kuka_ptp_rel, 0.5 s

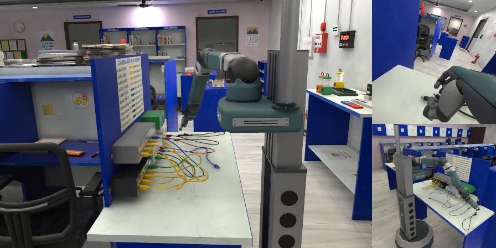R joints 68 77 68 -11 38, 368 -663 49, 44 -9 -89, -13 -99 3, 15, tips 17 27 106, 17 69 108, 7 43 73. Torso joints 768. Base. Camera 189 1177 546, 8 -97 -24, -100 -7 -3

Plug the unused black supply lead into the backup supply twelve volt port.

PTP_REL {A1 -0.19, A2 0.08, A3 -2.39, A4 8.13, A5 -15.39}
GRIP(18.4)
SET_middle({middle_x -1.0, middle_y -0.2, middle_z 1.1})
